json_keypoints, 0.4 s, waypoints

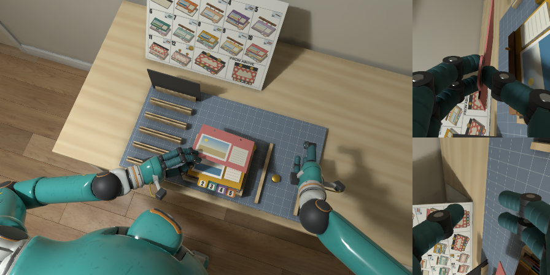R 466 -298 966, 76 11 -64, -63 -10 -77, 32, tips 0 -25 146, 12 24 147, -12 24 147. L 359 -20 968, 61 -77 -17, -33 -5 -94, 0, tips 0 7 145, 12 -6 146, -12 -6 147. Base. Camera 165 -121 1839, 29 10 -95, 31 -95 0
{"right": {"points": [374.7, -310.7, 1043.0, 482.4, -295.0, 986.0, 449.5, -300.4, 946.1], "thumb": [0.0, -25.0, 145.6], "index": [11.5, 24.2, 146.9], "middle": [-11.5, 23.9, 146.5]}, "left": {"points": [285.9, 72.1, 988.6, 356.2, -20.9, 958.3, 362.8, -19.9, 977.2], "thumb": [0.0, 6.7, 144.5], "index": [11.5, -6.3, 145.9], "middle": [-11.5, -5.6, 146.6]}, "base": [0.0, 0.0, 0.000]}

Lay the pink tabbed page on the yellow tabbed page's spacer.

{"right": {"points": [374.5, -310.5, 1042.9, 482.2, -294.8, 986.0, 449.2, -300.1, 946.1], "thumb": [0.0, -25.3, 145.6], "index": [11.5, 24.4, 146.8], "middle": [-11.5, 24.1, 146.4]}, "left": {"points": [246.1, 70.5, 930.4, 323.0, -21.7, 920.6, 324.1, -20.7, 940.6], "thumb": [0.0, -17.2, 129.9], "index": [11.5, 13.2, 135.8], "middle": [-11.5, 15.9, 135.3]}, "base": [0.0, -0.2, 0.000]}
